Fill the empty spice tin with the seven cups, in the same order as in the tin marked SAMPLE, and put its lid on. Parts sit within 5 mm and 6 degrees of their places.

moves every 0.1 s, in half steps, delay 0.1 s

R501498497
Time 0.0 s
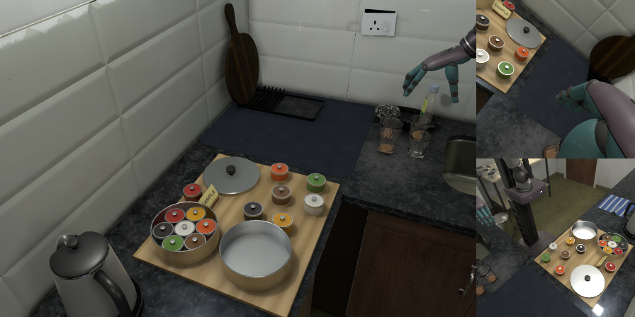C538 R622630476500600500410500544096t515488623i521606624m504606625r487607622l472604602e640552384

B505501500
B518502500
R497500499 B534503500
B547504500
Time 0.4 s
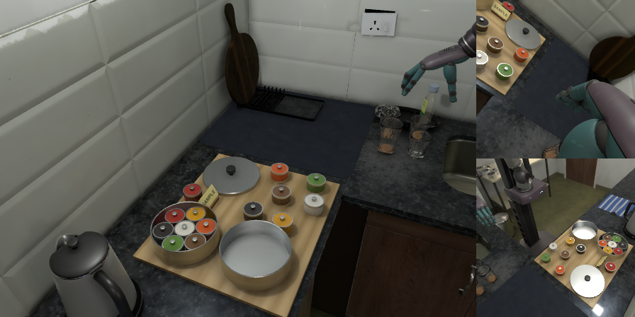C538 R619629477500600500410500544096t515488623i521606624m504606625r487607622l472604602e638552385

B550505500
B544505500
B530503500
B513501500
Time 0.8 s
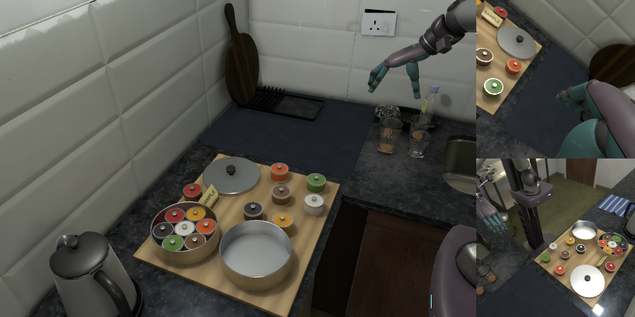C538 R599630485500600500410500544096t515488623i521606624m504606625r487607622l472604602e620552392

hold
hold
hold
hold
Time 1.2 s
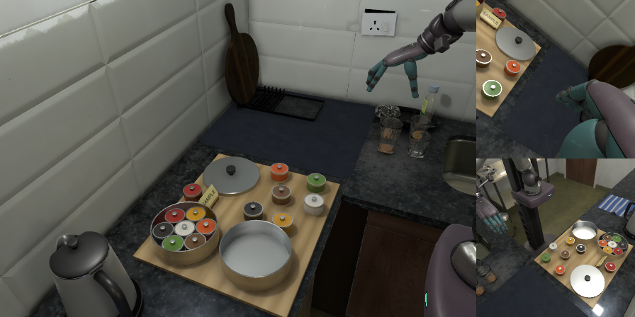C538 R600630485500600500410500544096t515488623i521606624m504606625r487607622l472604602e617552393

hold
hold
hold
hold
hold
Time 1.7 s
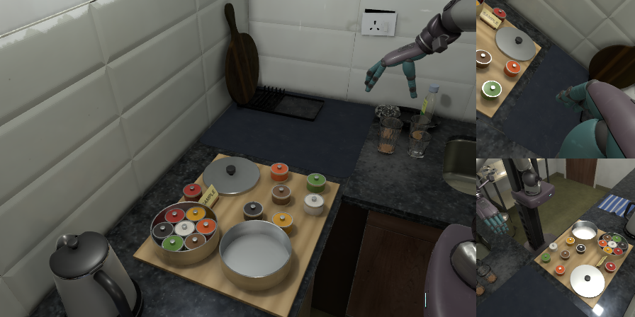C538 R599630485500600500410500544096t515488623i521606624m504606625r487607622l472604602e617552393

Ri501500500r500489501l500498501
Ri502500500m501500500r500458494l502476507
Rm502500500r502437467l506446496
Ri502500500m502500500r503449447l507439468
Rr502476456l505461455
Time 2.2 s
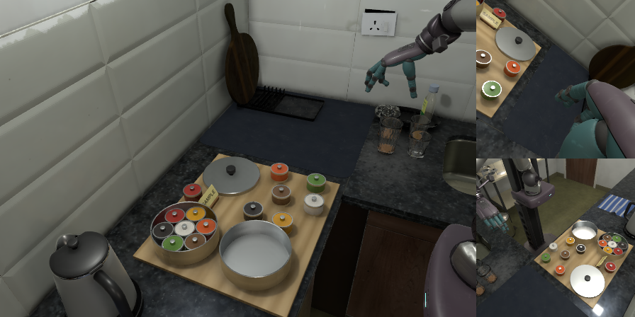C538 R599630485500600500410500544096t515488623i523605624m505606625r488551603l476563606e617552393

Rr501496479l501489465
Rl500501483
Rt500501500i500499500m500499500r500501495
R495504494500498500500t500512501i500485501m500488500r500501496l501500497
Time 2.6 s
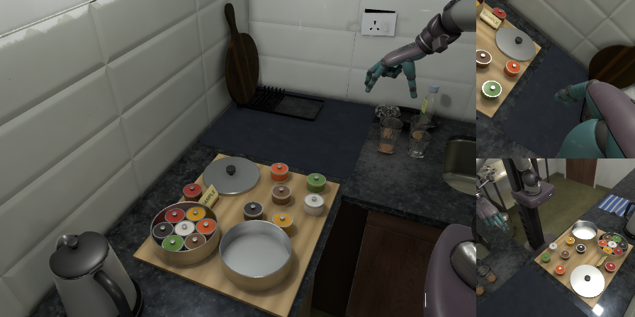C538 R599630485500600500410500544096t515488623i524605624m506606625r490539570l478539562e617552393

R484510486500494500500
R466522475500488500500t500514501i500487500m500488500
R447532464500482500500t500512500i500489500m500488500
R433544454500478500500t500513500i500488500m500488500
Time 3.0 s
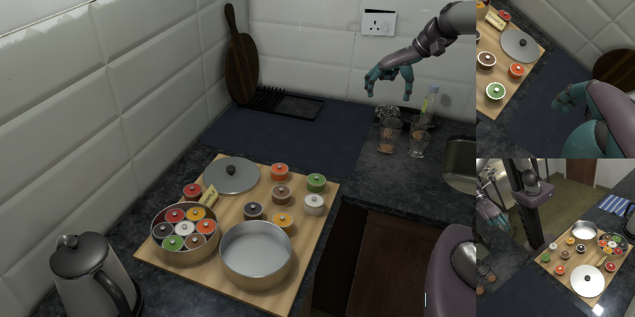C538 R595632483500600500408500540074t515502624i524589625m506593625r490540567l479539560e616552392

R425550447500474500500t500513500i500488500m500488500
R421554444500472500500t500512500i500488500m500488500
R418556444500470500500t500510500i500488500m500488500
R418556444500472500500t500509500i500489500m500488500
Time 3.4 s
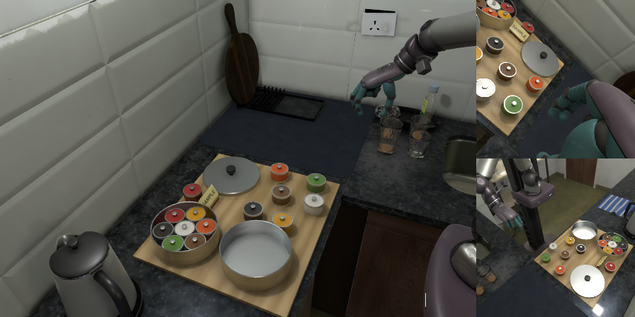C538 R583641474500600500403500526043t515517624i524574625m506577625r490540567l479539560e615551391

R416556443500472500500t500509500i500494500m500489500
R416556443501472502500t500508500i500496500m500495500
R416556443501470502500t500504500m500496500
R417556442501470502500t500501500i500498500
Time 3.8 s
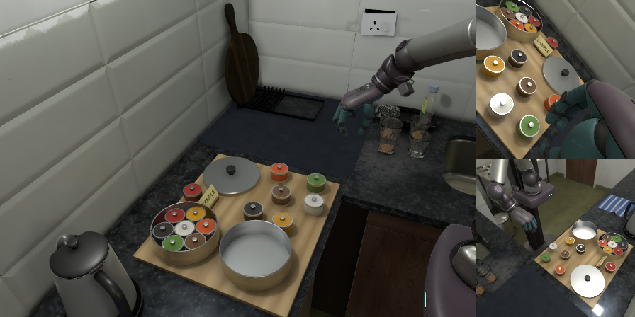C538 R569650465500600500400500510023t515527625i524565626m506566626r490540567l479539560e612552393

R418556444500472500500t500505499i499497499m500496499r500500498l500500499
R417556442500472500500t500501500i499500500m501500500r500500499
R417556442500472500500i500501500m500501500
R417556442500470500500r500500501
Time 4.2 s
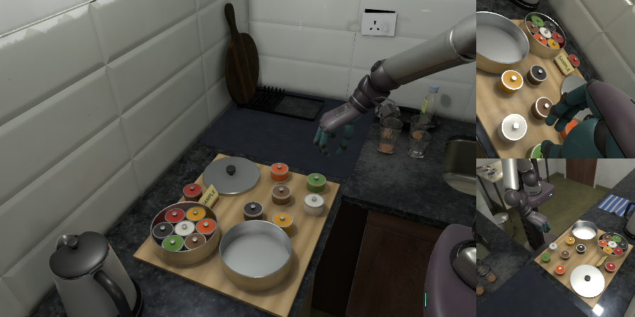C538 R555660455500600500400500493018t515530624i523563625m506563625r490540565l479539559e609553397

R417556442500470500500l500500501
R418556444500470500500
R418556444501472502500
R418556444501472502500
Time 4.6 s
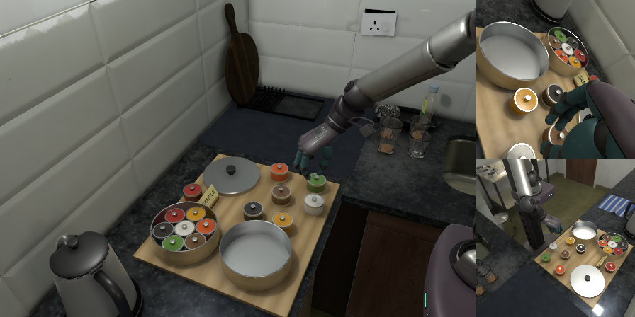C538 R541670446501600500403501476020t515529624i524564625m506565625r490540566l479539560e605557403

R420558443501472502500
R427562448500472500500
R436564455500474500500
R454558468500478500500
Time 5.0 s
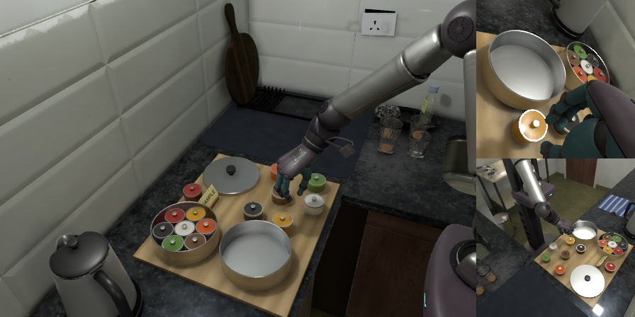C538 R528680437501600500408501460020t515529624i524564625m506565625r490540566l479539560e598563411

R473550478501484502500
R488534490501490502500
hold
hold
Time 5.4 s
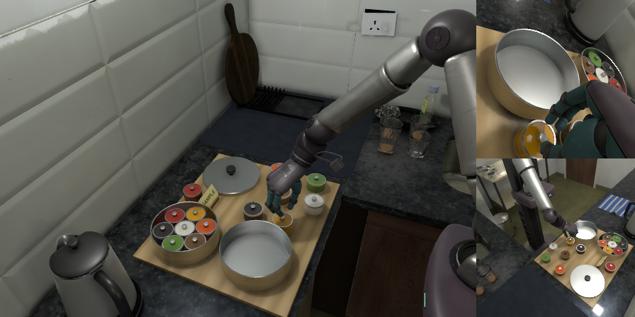C538 R523688433500600500412500452020t515529624i524564625m506565625r490540566l479539560e592569417

hold
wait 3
R505498497
hold
hold
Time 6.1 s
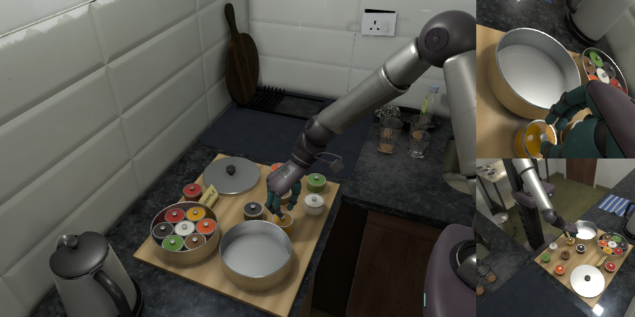C538 R523688433500600500412500452020t515529624i524564625m506565625r490540566l479539560e592570418

hold
R500500500
R498508501
R497516504
R497524504
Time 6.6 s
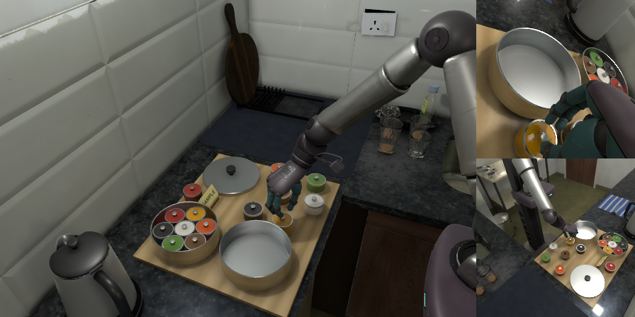C538 R523689433500600500412500452020t515529624i524564625m506565625r490540566l479539560e592570418

R498528501
R500528500
R499526498
R500518500
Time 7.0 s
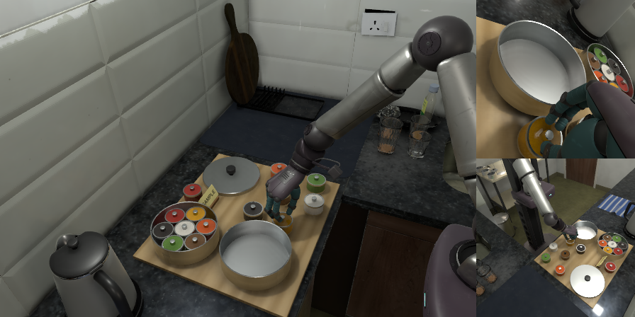C538 R522694434500600500413500452020t515529624i524564625m506565625r490540566l479539560e591573421

hold
hold
hold
Rt500505500i500495500m500495500
hold
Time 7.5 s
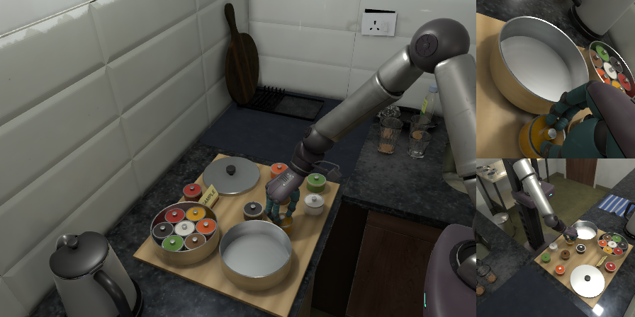C538 R522695434500600500412500452020t515529624i524564625m506565625r490540566l479539560e591574422

Rt500506500i500495500m500495500
Rt500506500i500495500m500495500
Rt500506500i500495500m500495500
Rt500506500i500494500m500500499
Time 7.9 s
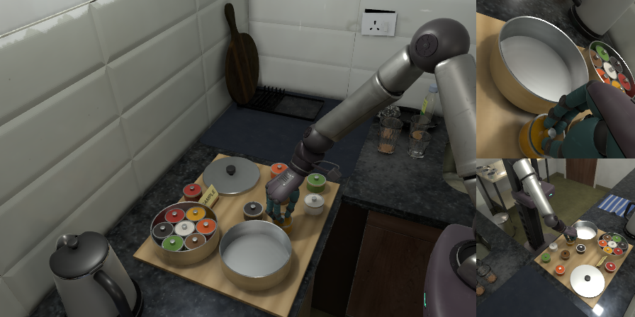C538 R522695434500600500412500452009t515535625i524558626m506559626r490540566l479539560e591574422

Rt500503499i500498499m500498499
Rt500507497i499497498m500496498r500500499l500500499
Rt501511496i498496498m500493498r500500497l501500497
Rt501513496i498494498m500493497
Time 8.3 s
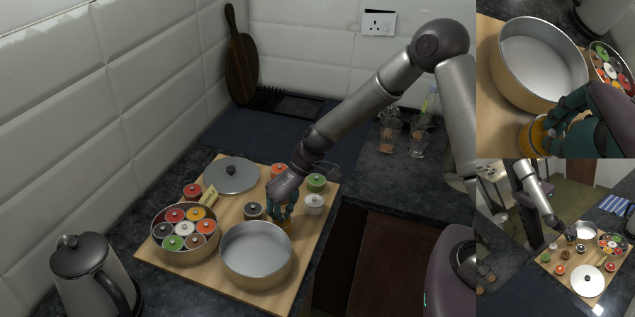C538 R522695434500600500412500452006t515536625i524556625m506558625r490540566l478539559e591574422

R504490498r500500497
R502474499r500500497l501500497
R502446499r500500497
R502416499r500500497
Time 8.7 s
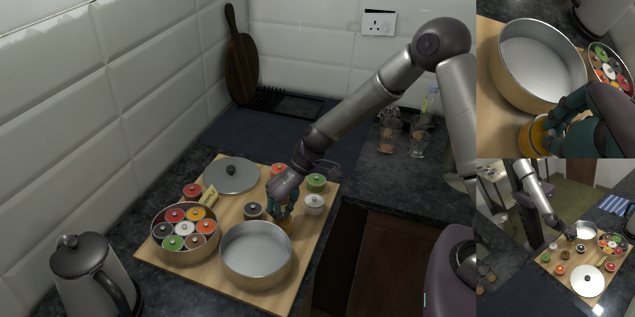C538 R522693434500600500412500452005t515537625i523556625m506558625r490540562l479539556e591574421

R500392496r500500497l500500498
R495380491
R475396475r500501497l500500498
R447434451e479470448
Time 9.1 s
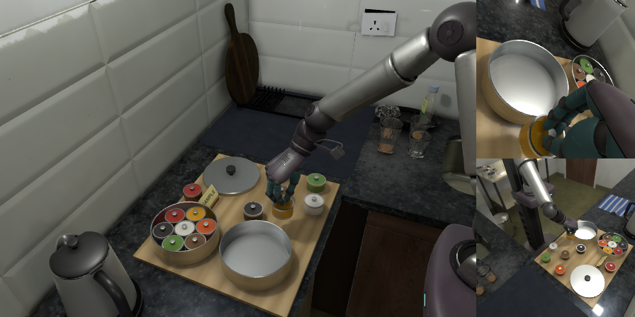C538 R522676433500600501412500452005t515537625i523556625m506558625r490540559l479539553e594565412

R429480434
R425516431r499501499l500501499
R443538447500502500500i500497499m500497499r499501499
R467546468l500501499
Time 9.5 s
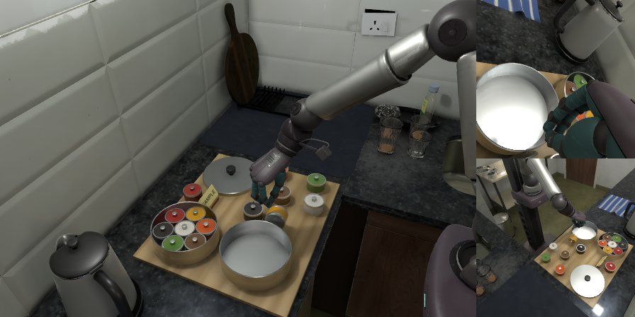C538 R511673423500600500412500452000t515544623i523553624m506553623r490541557l479540552e590561405

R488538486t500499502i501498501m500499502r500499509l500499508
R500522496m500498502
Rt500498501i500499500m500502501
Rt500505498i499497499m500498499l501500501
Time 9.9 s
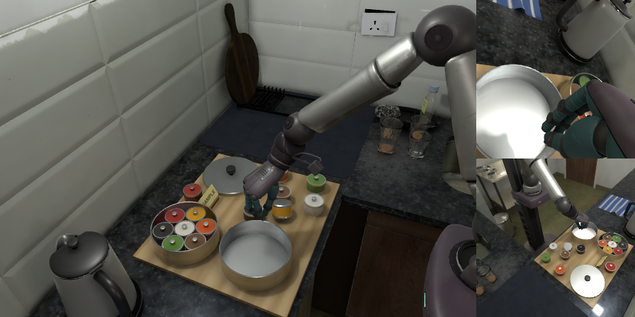C538 R508678421500600500412500452000t515542625i524553626m506552625r490540563l478539558e586564408

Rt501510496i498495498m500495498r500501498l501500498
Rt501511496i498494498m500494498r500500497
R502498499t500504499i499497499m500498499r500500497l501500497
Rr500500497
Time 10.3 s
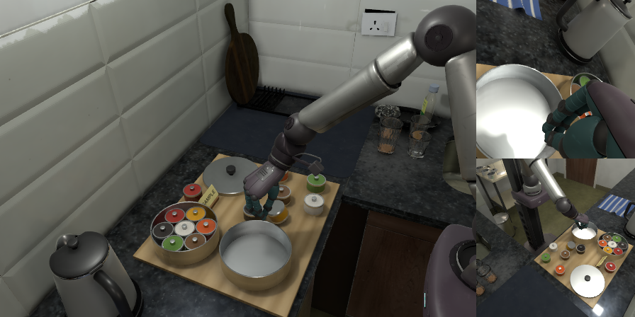C538 R508679421500600500412500452000t515543624i523551625m507551625r490540563l479539558e586565408

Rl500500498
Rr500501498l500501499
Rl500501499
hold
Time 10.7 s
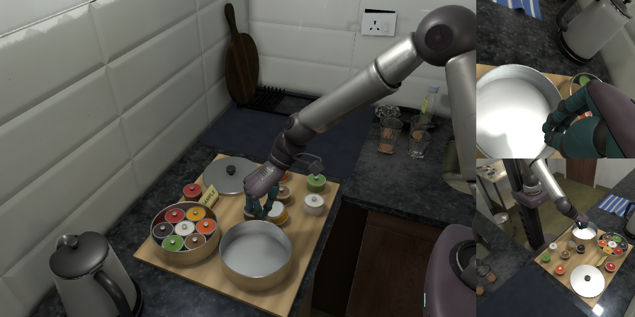C538 R508679421500600500412500452000t515543624i523551625m507551625r490541561l479540555e586564408

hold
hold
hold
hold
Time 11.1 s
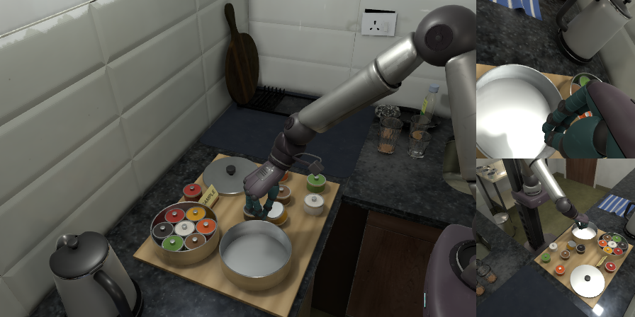C538 R508679421500600500412500452000t515543624i523551625m507551625r490541560l479540555e586564408

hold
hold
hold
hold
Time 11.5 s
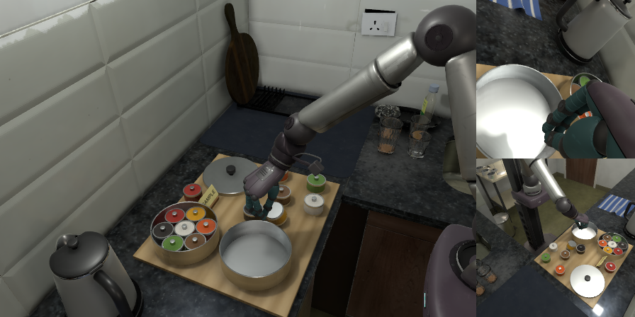C538 R508679421500600500412500452000t515543624i523551625m507551625r490541560l479540555e586564408

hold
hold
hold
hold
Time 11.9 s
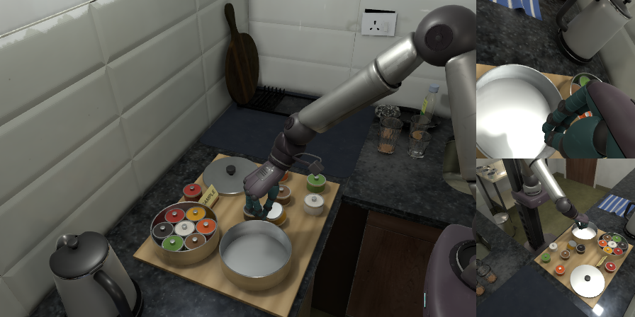C538 R508679421500600500412500452000t515543624i523551625m507551625r490541560l479540555e586564408

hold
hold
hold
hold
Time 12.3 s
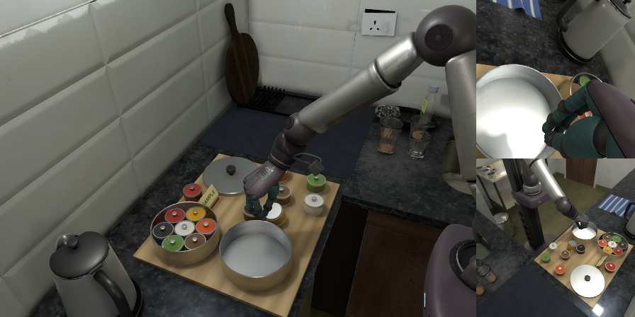C538 R508679421500600500412500452000t515543624i523551625m507551625r490541560l479540555e586564408

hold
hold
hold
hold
